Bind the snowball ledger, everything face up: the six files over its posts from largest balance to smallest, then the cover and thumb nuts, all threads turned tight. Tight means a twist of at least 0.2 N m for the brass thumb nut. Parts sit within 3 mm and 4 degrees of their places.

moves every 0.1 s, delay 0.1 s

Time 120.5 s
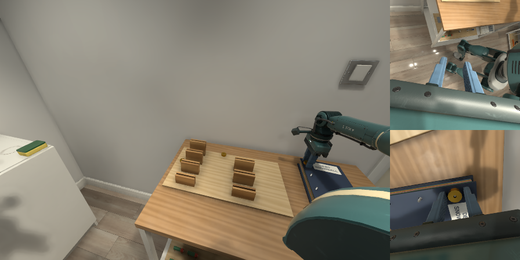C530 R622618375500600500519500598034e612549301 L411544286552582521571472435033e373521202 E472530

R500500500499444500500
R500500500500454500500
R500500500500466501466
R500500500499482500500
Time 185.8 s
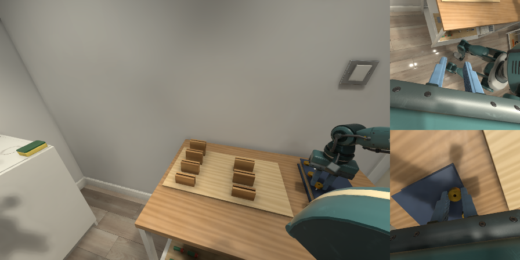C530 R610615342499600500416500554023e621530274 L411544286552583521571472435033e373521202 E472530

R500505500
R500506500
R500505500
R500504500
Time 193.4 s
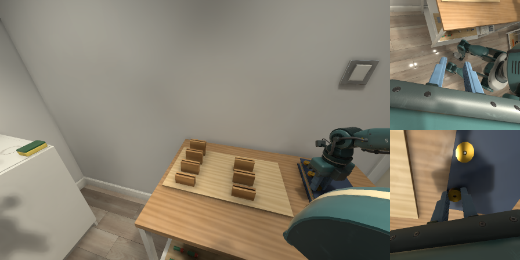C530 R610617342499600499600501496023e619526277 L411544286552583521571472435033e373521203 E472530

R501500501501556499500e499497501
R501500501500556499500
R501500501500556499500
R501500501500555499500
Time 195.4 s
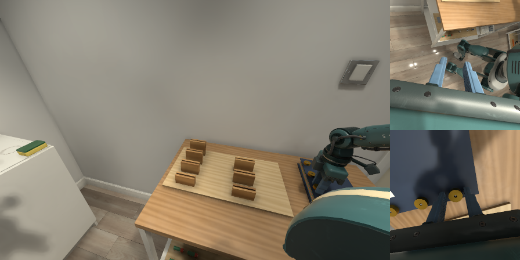C530 R610617342500600499469499405034e616520280 L411544286552582521571472435033e373521202 E472530

R500500500500442500500
R500500500500442500500
R500500500500442500500e503507496
R500500499499442500500
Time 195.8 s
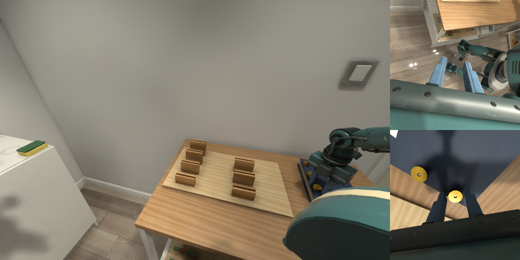C530 R610617342500600500555500416034e618523279 L411544286552582521571472435033e373521202 E472530

R500500500499442500500
R500500500500442500500
R500500500500442500500
R500500500500441500500e503507496
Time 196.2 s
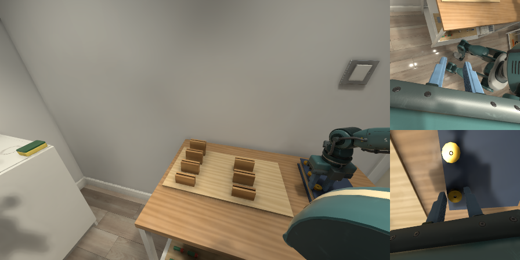C530 R610617342500600500600500490034e618525277 L411544286552582521571472435033e373521202 E472530

R500500500499441501500
R500500500499442501500
R500500500500442500500
R500500500500442500500
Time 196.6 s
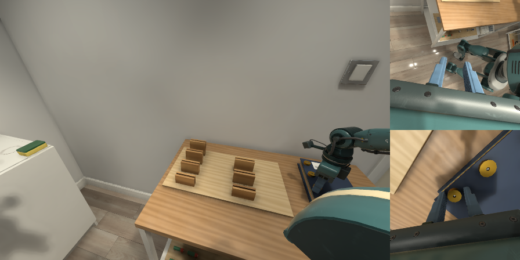C530 R610617342500600500570501572034e619527276 L411544286552582521571472435033e373521202 E472530

R500500500500442500500e502505497
R500500500500442500500
R500500500499442500500
R500500500499442500500
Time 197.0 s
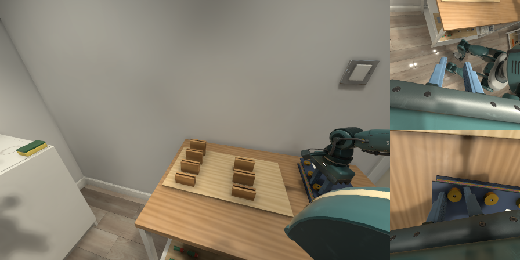C530 R610617342500600500488500599034e620529275 L411544286552582521571472435033e373521202 E472530

R500500500500444500500e502505498
R500500500500453500500
R500500500500466501466
R500501500499482500500
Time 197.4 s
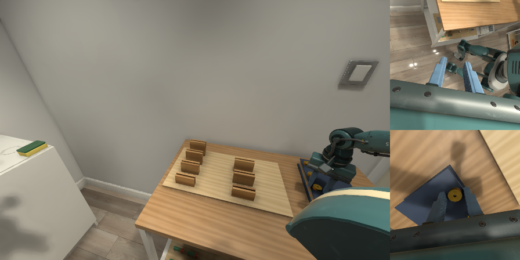C530 R610617342500600500422500563034e621531275 L411544286552583521571472435033e373521202 E472530

R500500500
hold
R500500500500504500500
R500500500500524500500
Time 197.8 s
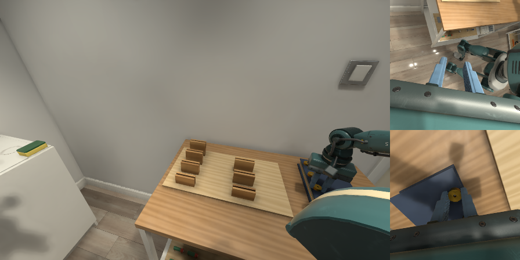C530 R610617342500600500417500555023e621531275 L411544286552583521571472435033e373521202 E472530

R500500500500545500500
R500500500501554500500e499498501
R500500500501556500500
R500500500501556500500
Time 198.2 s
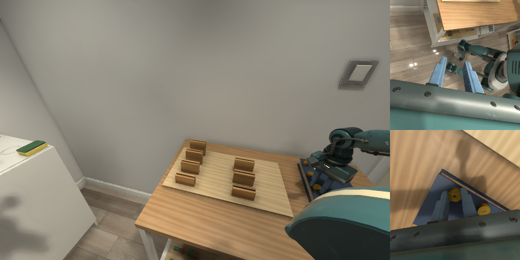C530 R610617342500600499469500595023e620529275 L411544286552583521571472435033e373521202 E472530

R500500500501555500500e499498501
R500500500501555499500
R500500501501556499500
R500500501501556499500
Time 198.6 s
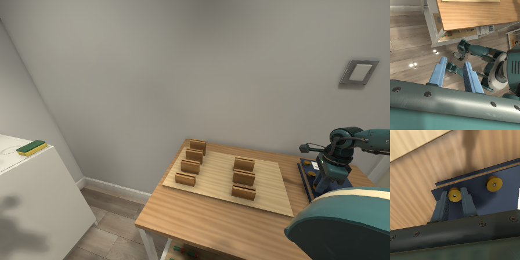C530 R610617342500600499551501586023e620528276 L411544286552583521571472435033e373521203 E472530

R500500501501556499500e499497502
R500500501501556499500
R500500501501556499500
R501500501501556499500e499497501
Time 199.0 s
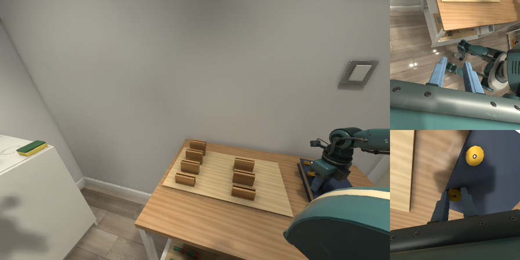C530 R610617342499600499599501517023e619526277 L411544286552583521571472435033e373521203 E472530

R501500501501556499500
R501500501501555499500
R501500501500555499500
R501500501500556499500
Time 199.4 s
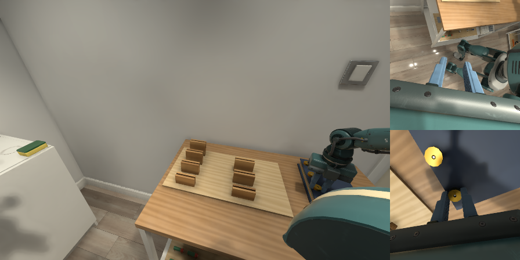C530 R610618342499600500578501437023e618525278 L411544286552582521571472435033e373521202 E472530

R501500501500556499500e498497502
R501500501500556499500
R502500501500556499500
R502500501500555499500
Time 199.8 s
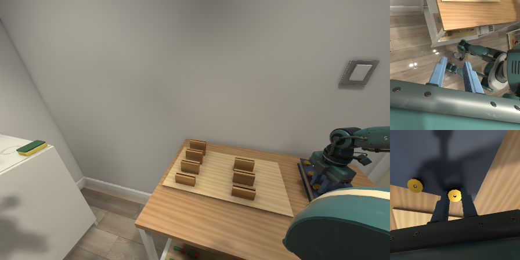C530 R610617342499600500503500400023e617522279 L411544286552582521571472435033e373521203 E472530

R502500501500552499500e498496503
R502500500500532499500
R501500500500511499500
hold
